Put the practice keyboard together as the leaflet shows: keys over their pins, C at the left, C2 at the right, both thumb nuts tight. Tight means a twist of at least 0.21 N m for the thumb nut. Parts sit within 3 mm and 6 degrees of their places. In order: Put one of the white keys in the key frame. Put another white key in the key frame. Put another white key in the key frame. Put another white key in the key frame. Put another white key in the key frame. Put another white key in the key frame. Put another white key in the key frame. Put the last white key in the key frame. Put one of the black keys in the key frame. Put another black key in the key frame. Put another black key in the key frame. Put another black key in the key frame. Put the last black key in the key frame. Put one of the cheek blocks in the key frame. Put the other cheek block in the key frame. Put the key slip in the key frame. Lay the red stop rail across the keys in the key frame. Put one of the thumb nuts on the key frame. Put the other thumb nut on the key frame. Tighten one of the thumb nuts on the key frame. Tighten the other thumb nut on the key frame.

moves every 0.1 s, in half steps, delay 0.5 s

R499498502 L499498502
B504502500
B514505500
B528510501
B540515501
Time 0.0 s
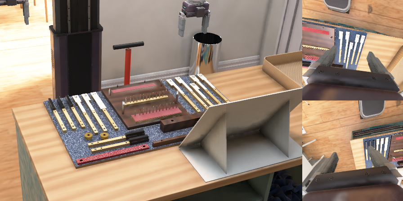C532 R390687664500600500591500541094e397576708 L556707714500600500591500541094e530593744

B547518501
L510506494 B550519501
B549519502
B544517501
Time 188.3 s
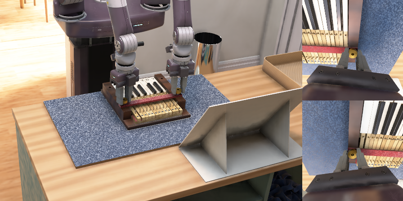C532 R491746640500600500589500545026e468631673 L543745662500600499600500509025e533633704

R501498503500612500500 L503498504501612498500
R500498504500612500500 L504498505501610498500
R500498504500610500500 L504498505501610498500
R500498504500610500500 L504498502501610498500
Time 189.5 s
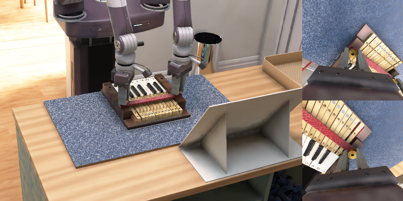C532 R491746640500600500455500411036e469631673 L543745662500600500425500434037e533633703

R500498500500406500500 L499498502500406500500
R499498502500392500500 L499498502498392499500
R499498502500388500500 L499498502498388499500
R499498502500390500500 L499498502500388500500
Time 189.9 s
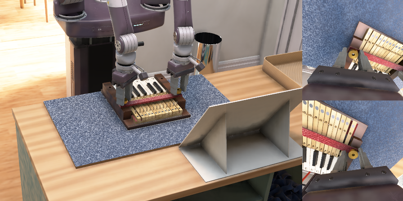C532 R492746640500600500454500411036e469632673 L543746662501600500424500434036e533633703

R499498502500390500500 L499498502500390500500
R499498502500388500500 L499498502498390499500
R499498502500390500500 L499498502498390499500
R499498502500390500500 L499498502499388502500
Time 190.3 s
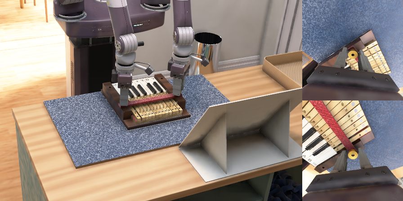C532 R492746640500600500524500403036e469631673 L543745662501600499486499401036e533633704

R499498502500388500500 L499500502499388502500
R499498502500388500500 L499500502500390500500
R499500502500390500500 L499498502500390500500
R499500502500390500500 L499498502498390499500
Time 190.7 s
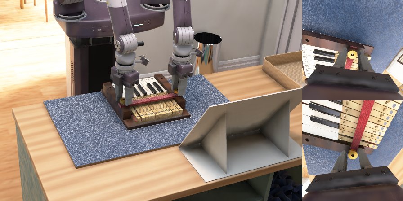C532 R492746640500600500589500453036e468631673 L543745662501600499564499424036e532633704

R499498502500390500500 L499498502498390499500
R499498502500390500500 L499498502500388500500
R499498502499388502500 L499498502499388502500
R499498502499388502500 L499498502497390501500
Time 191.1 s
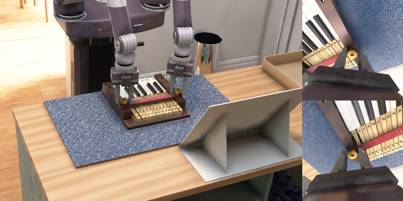C532 R492746640501600500594499535036e468632673 L543746662501600500600499497036e532633703

R499498502500390500500 L500498504498390499500
R499498502500390500500 L500498504500390500500
R499498502498390499500 L499498502500390500500
R499498502498390499500 L500498500498388499500
